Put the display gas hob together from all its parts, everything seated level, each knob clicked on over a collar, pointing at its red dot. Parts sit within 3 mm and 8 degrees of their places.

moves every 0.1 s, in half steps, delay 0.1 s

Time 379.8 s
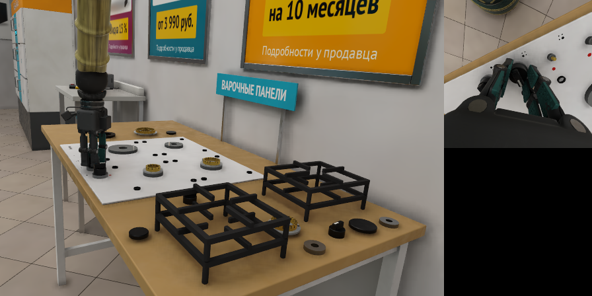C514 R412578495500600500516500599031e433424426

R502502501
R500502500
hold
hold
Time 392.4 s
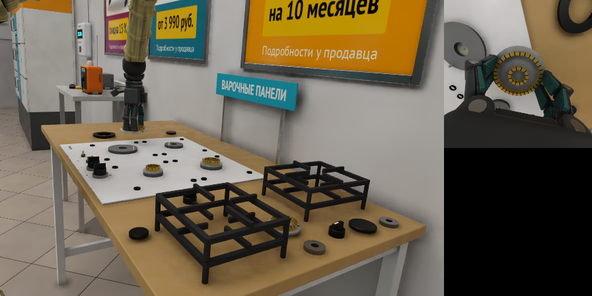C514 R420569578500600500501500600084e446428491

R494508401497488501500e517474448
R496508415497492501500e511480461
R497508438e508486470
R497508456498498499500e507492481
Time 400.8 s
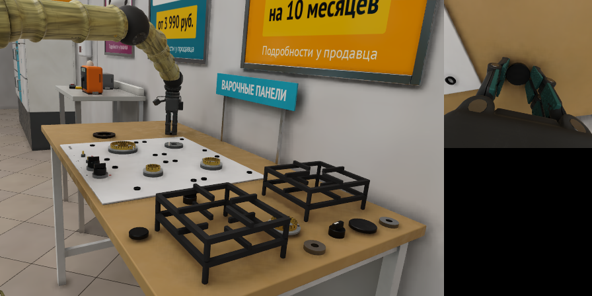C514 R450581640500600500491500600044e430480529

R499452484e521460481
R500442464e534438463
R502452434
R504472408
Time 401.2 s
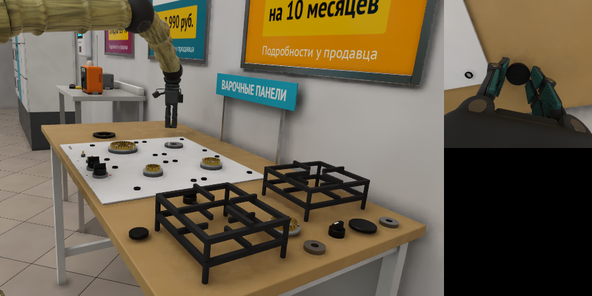C514 R450571632501600500491500600044e437467521

R505486395
R505492393e553438421
R503494392e548446421
R503498392e543450423
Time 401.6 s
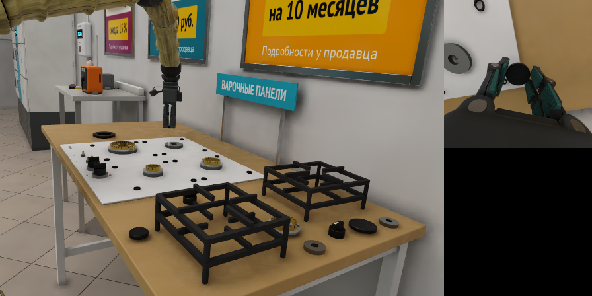C514 R451569606500600501491499600044e448451504

R505498393e538454425
R505498393e533458425
R504500394e531462424
R504500394e529466425
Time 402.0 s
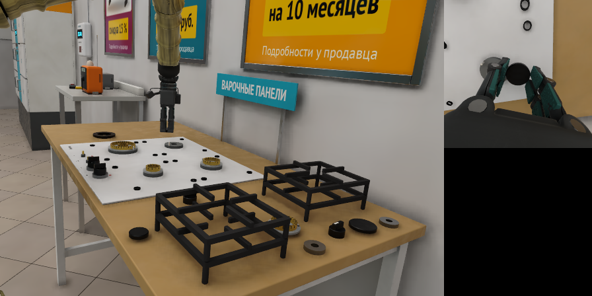C514 R452569585500600501491499600044e456441487

R505500393e525466423
R503498392e522468421
R502498394e520470420
R504500394e520476420
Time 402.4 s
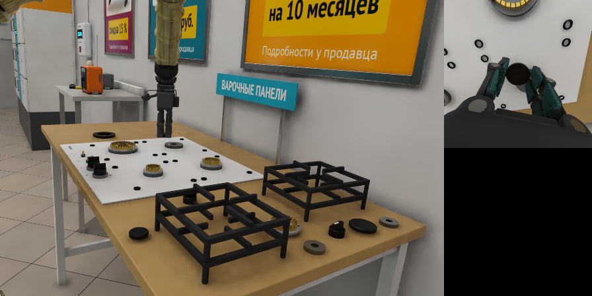C514 R453569562500600501491499600044e461434469

R505500393e518478420
R505498393e514480418
R504498394e511482416
R504498394e510484413
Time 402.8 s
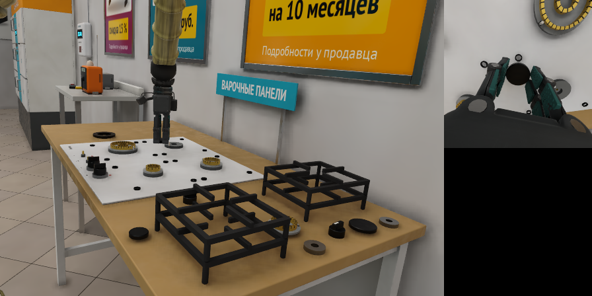C514 R454569538500600501491499600044e465429450

R504500394e509488411
R505500393e505490409
R505502393e503492405
R503502396e502498407
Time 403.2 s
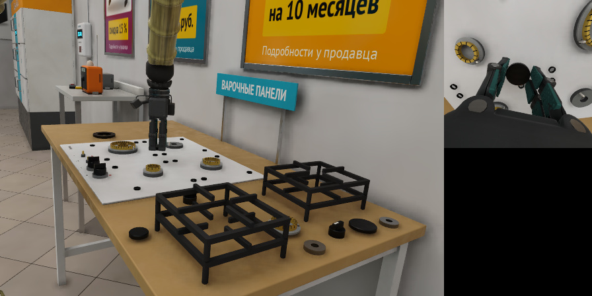C514 R455569515500600501491499600044e466427429

R504504408e499500417
R504506421e497502429
R503506441e496504449
R503506459e498504468
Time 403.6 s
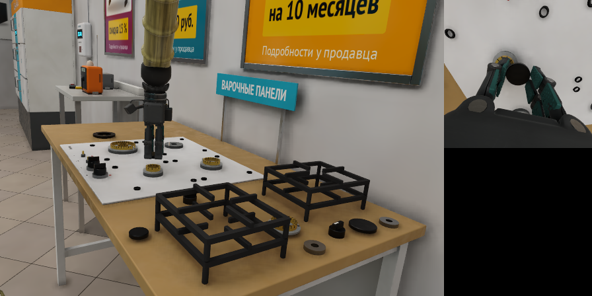C514 R455570496500600501491499600044e466428412

R502506474e498502481
R500508482e501504489
R501506489e500504496
R500504496e500502500
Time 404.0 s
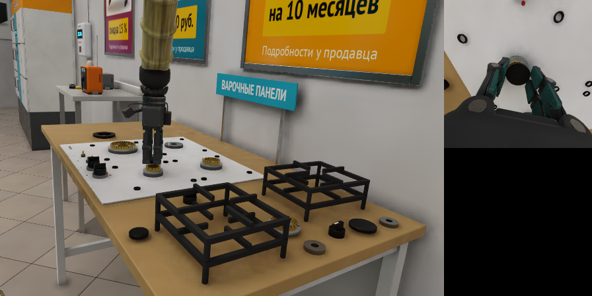C514 R455572493500600500491500600044e466428409

Re501502503
hold
R500498500
hold
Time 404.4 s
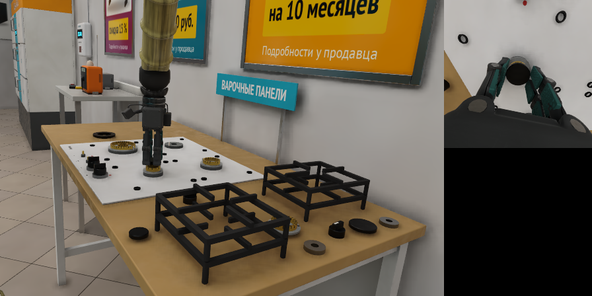C514 R455572493500600500491500600044e466428409

hold
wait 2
R500500500
R502502501
R501506503
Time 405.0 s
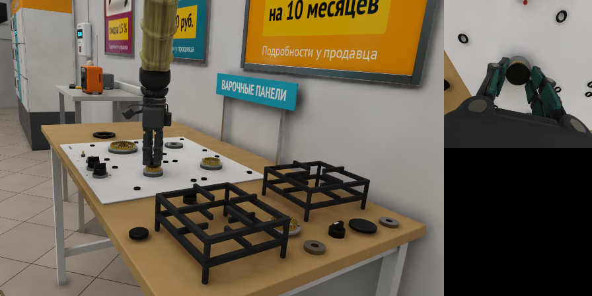C514 R456572493500600500491500600044e466429409

R499506502
R500506500
R498508499
R498508499
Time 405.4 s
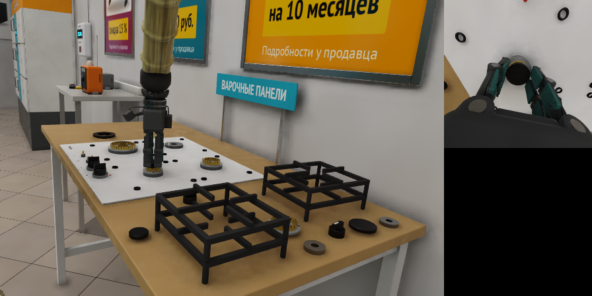C514 R456574493500600500491500600044e467429410

R500506500
R500504500
hold
hold
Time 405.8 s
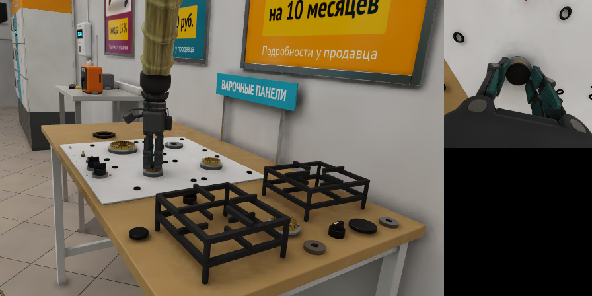C514 R456575493500600500491500600044e467429411

R500500500
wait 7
R500500500500500500512
R497500501
hold
hold
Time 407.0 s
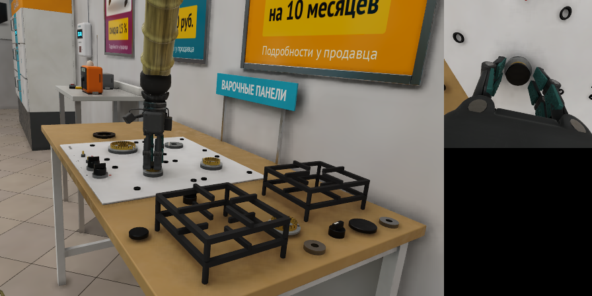C514 R456575493500600500491500600056e467429411

hold
hold
R500486500
R500468500
R497440501e480472468
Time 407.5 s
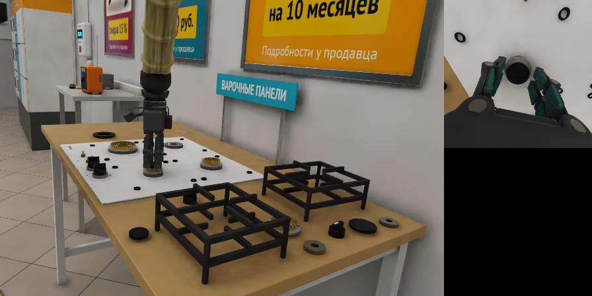C514 R456572493500600500491500600056e466428409

R497418501e471466454
R498412499e471468452
R498420499e472474457
R499442502498500499500e480480472
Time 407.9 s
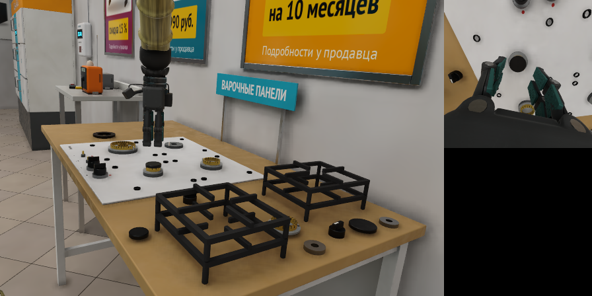C514 R456552493500600501491499600056e460421399

R499466502e489490486
R499484502
hold
hold
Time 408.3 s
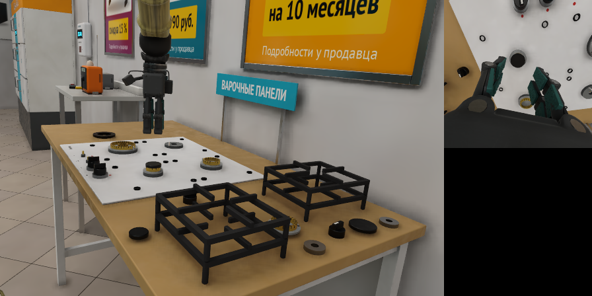C514 R456550493500600500491500600056e458419397

B500500499
B500500489
B500500472
R500498496 B500500456
B500500446
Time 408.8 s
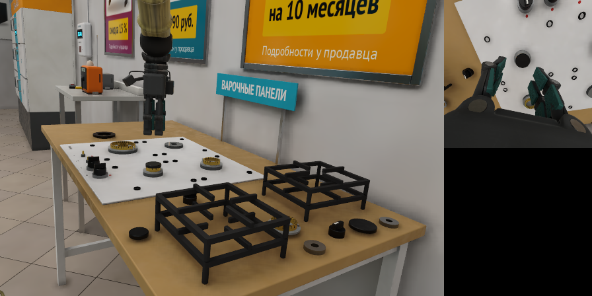C514 R458550484500600499497501600056e454419384

R499500497 B500500445
B500500454
B500500469
B500500487
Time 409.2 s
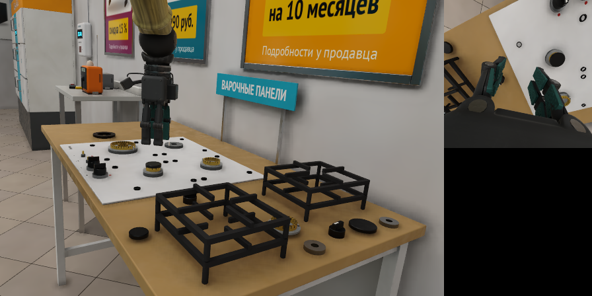C514 R463550458500600500512500599056e445419363

R499500506
hold
hold
R498498499
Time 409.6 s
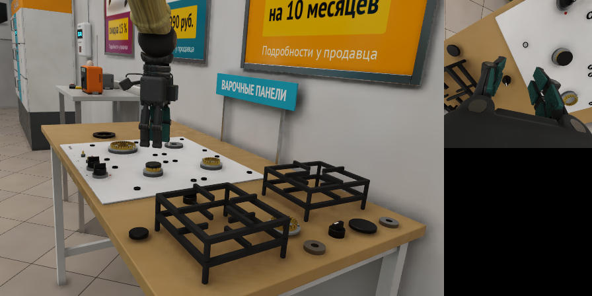C514 R463550457500600500513500599056e445419363

hold
hold
R510500507
R527500513500500500503
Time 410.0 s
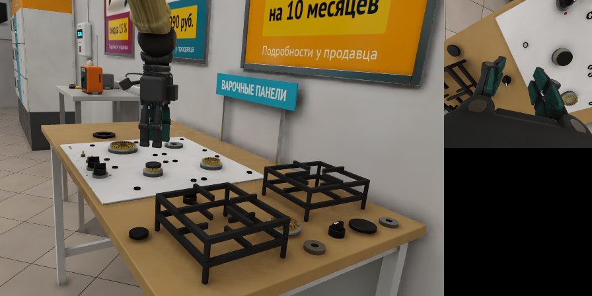C514 R463550457500600500513500599056e445419364

R553502524e521514521
R572506534500500500503e530520530
R587506541e534522544
R595506547500500500503e535522551
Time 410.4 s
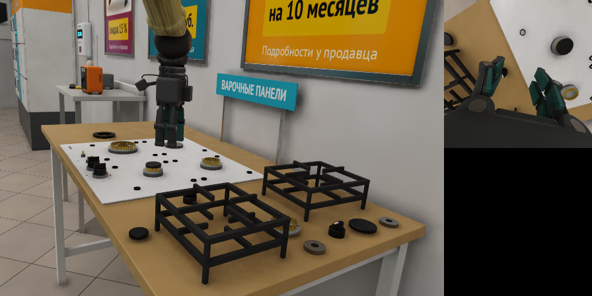C514 R476550463500600499513501599061e451423371

R597504548e534524553
R599504547e533524555
R599504547e532524556
R599506547501500498505e531526558
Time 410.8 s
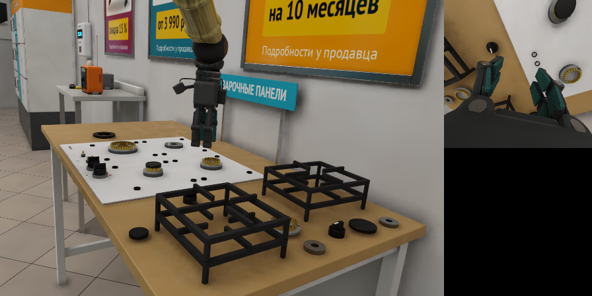C514 R498552474499600499513501599064e459429384

R599506547e529530562
R599504547e529532564
R597504547502500496503e528534565
R598504549e527538567
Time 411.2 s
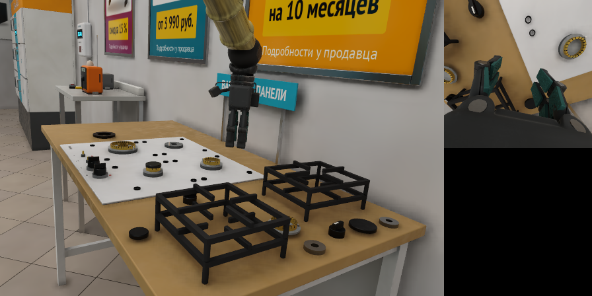C514 R520553484499600499513501599072e465436398

R597506547501500498500
R599508547
R599510547
R595510547e521564580
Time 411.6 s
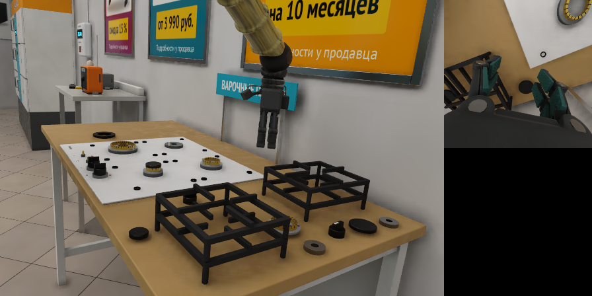C514 R542555494499600499513501599072e470447416

R584510542
R571514533
R548514524
R527512513
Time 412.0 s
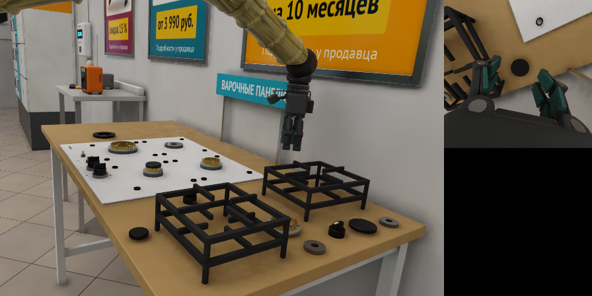C514 R559558502499600499513501599072e473460431

R509504504
hold
hold
hold
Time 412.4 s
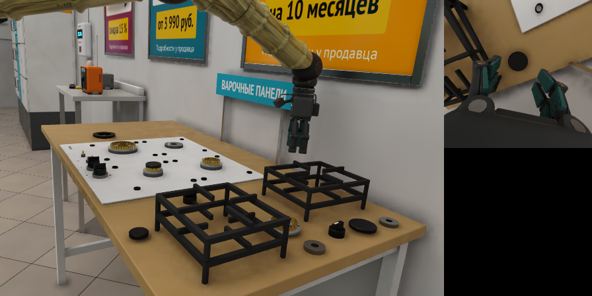C514 R561559503500600500513500599072e473461432

hold
R500508500
R500522500
R500542500
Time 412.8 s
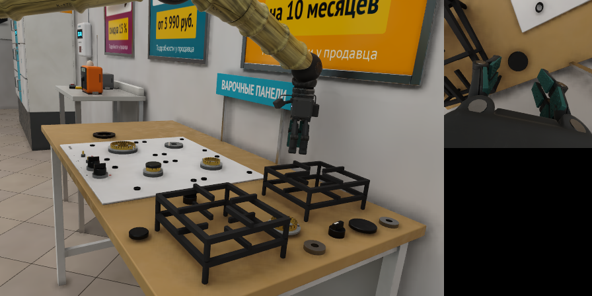C514 R561562503500600500513500599072e473462433

R501556503
R501564503e505540507
R500562500
R498554499
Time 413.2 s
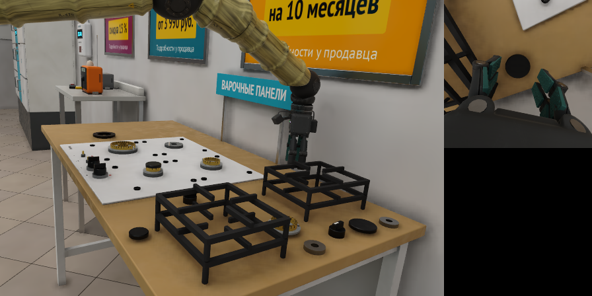C514 R562575503500600499513501599072e475471435

R497540501
R499524502
R499514502
hold
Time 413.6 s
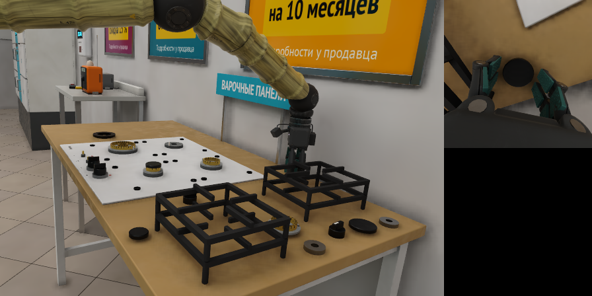C514 R562582504500600500513500599072e475475437

hold
R497498501500500500460
R497498501500500500460
R500498500500500500460
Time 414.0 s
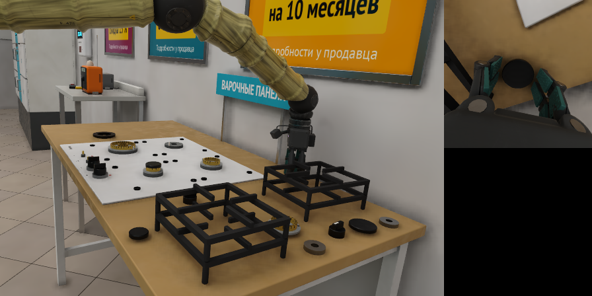C514 R562582504500600500513500599058e475475437

R500498500500500500490
R499498502500500500490
R497498501500500500490
hold
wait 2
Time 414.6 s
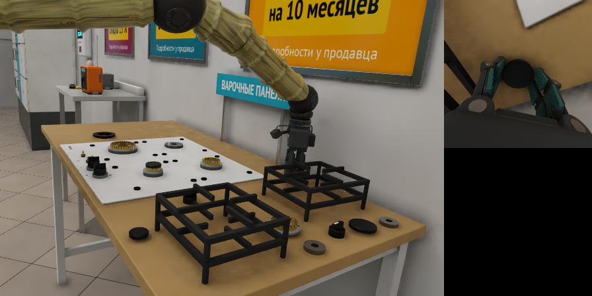C514 R562582504500600500513500599058e475475437

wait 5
R498496499
hold
hold
hold
R499486502
R496470503
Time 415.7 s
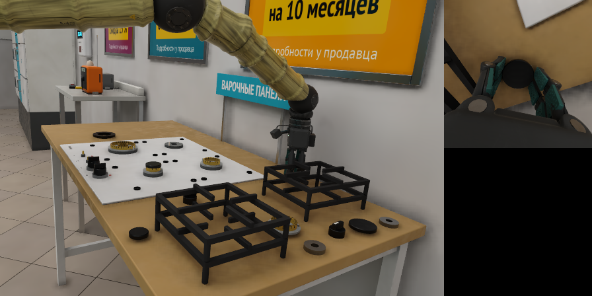C514 R562581503500600500513500599058e475474436

R485450504
R465440507e493444470
R434450516e492436467
R409470521e488432470
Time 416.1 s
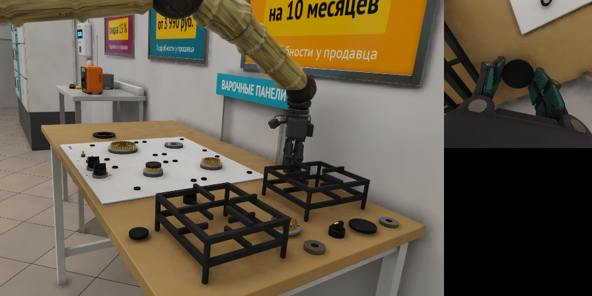C514 R556572505500600500513500599058e474462431

R398484525e487436478
R394490528e485444486
R394494528e484450492
R394496528e485454499
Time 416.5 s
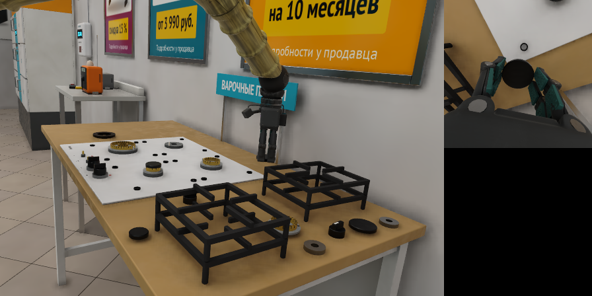C514 R534569510501600500513500599058e470449427

R394498528e485458504
R397502527e484462510
R408504523e485468513
R422504521
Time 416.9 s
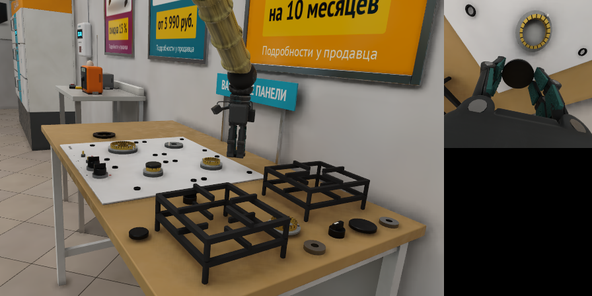C514 R512569516500600500513500599058e467440429

R441504515
R459504511
R472508506
R482508504
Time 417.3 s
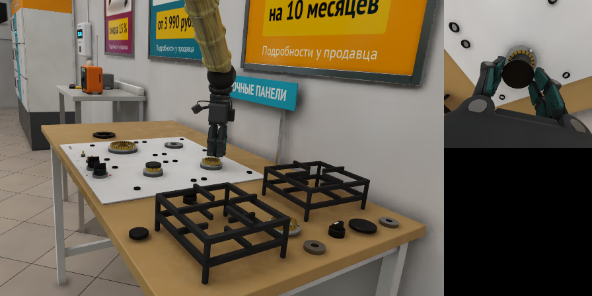C514 R500570519500600500513500599058e465437432

R490506502
R495504502
hold
hold
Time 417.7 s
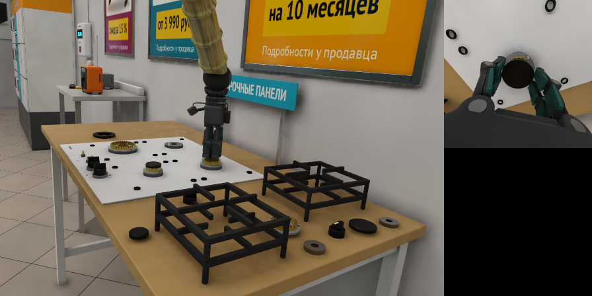C514 R498572519500600500513500599058e465437433

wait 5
R500500500
R500502500
R498506499
R497508501
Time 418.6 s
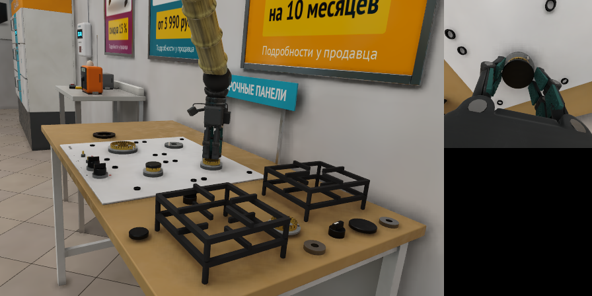C514 R498573519500600500513500599058e465438434

R497508501e504508497
R499506502
R500506500
R500506500
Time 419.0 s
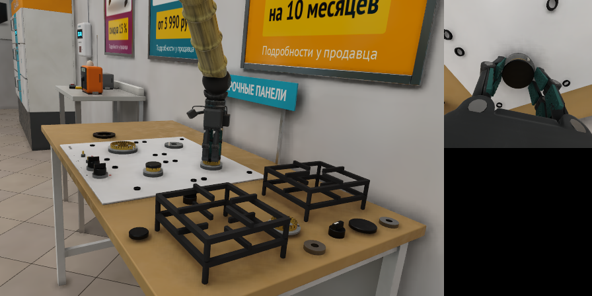C514 R498575519500600500513500599058e466439434

hold
hold
hold
R498500499501500498512
hold
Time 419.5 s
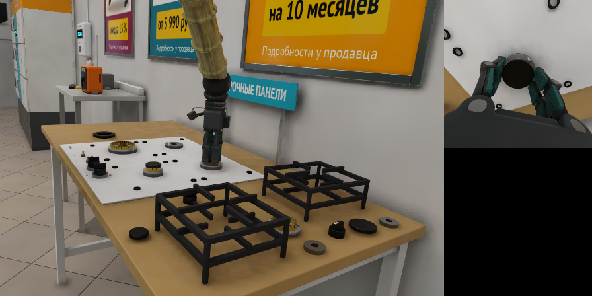C514 R498576519500600500513500599058e466439434

R499498502500500500500
hold
hold
R498500499
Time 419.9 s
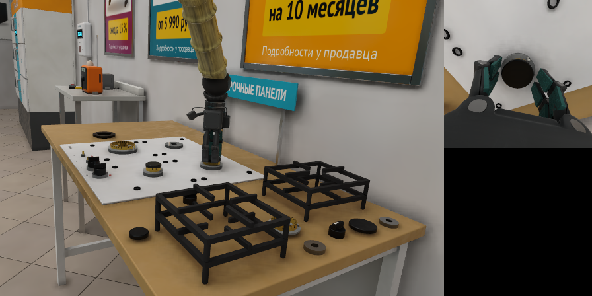C514 R498575519500600500513500599070e466439434

hold
hold
hold
R500486500
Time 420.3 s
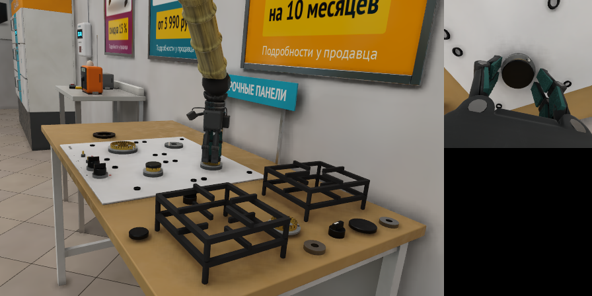C514 R498575519500600500513500599070e466439434

R497474496
R491464473
R483464445500500500496e494468441
R477468421500496500500e493466420
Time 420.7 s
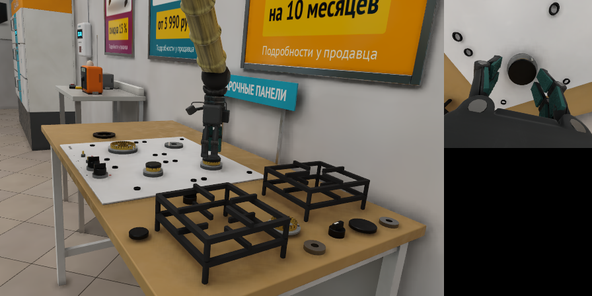C514 R496569513500600500513500599066e464433426

R473476406500492500497e488468411
R471480401499490502500e487472406
R470482400497488501497e486476403
R471482398497486501500e482480402
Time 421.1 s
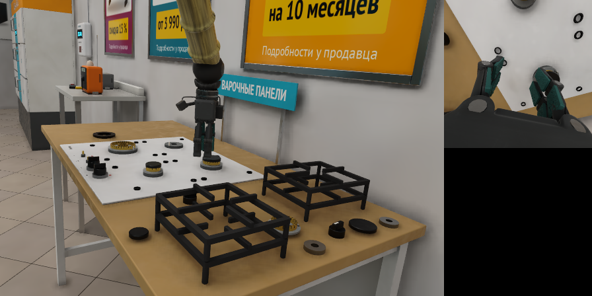C514 R490564489500600501504499600060e461427406

R469484397497486501500e477484399
R471484398499488502497e473488397
R471484398499488502495e471492394
R471482398498486499500e466496394
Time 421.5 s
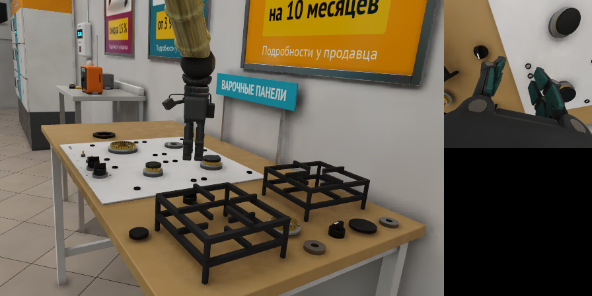C514 R484560470500600501496499600055e455424382

R471482398498486499497e460498393
R471484398497486501500
R471484398497486501500e444468429
R470484400497488501500e435440461
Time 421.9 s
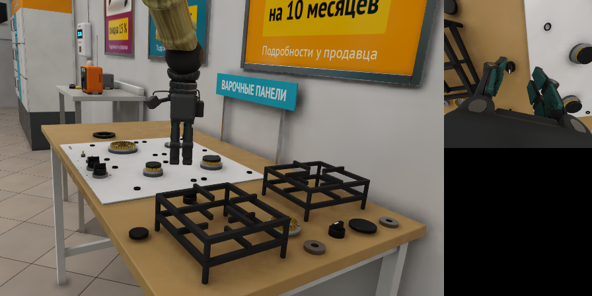C514 R478557447500600502485498599052e445422360

R471482401496488500500e430422487
R472484403496488500500e429416507
R472484408497488501497e433408536
R474490404497488501500e436400566
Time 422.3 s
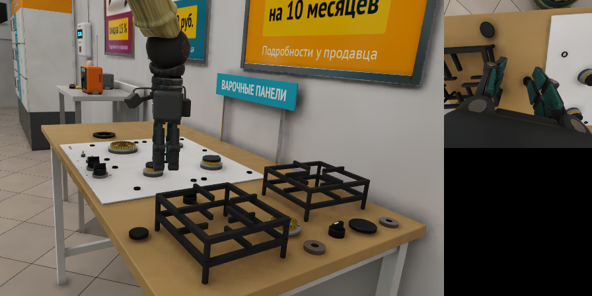C514 R471554424500600501475499597049e430404360

R476492401498490499500e442408580
R476498410498494499500e458438562
R479506422498496499500e476468535
R487516446e496488525
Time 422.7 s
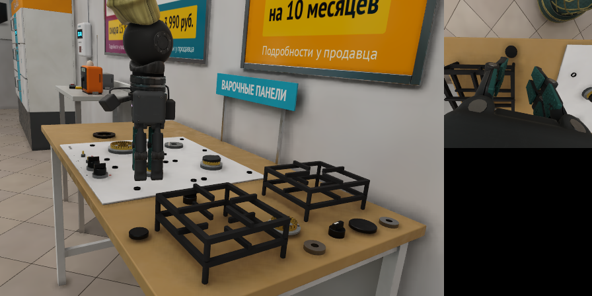C514 R466554406500600501470499595049e420391371

R494520472e510498525
R498514490
hold
hold
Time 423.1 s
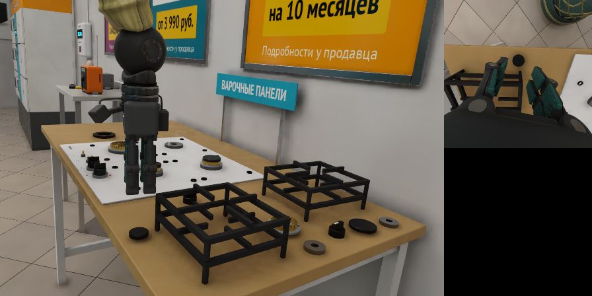C514 R465557403500600501470499595049e421391374

hold
hold
hold
hold
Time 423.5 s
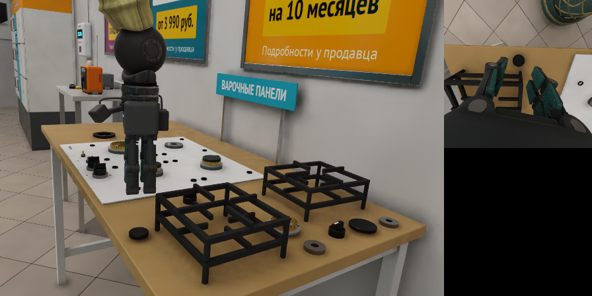C514 R465557403500600500470500595049e421391374

R497510501e513502520
R499524502e527506536
R501544503e546518550
R500562504e561532553
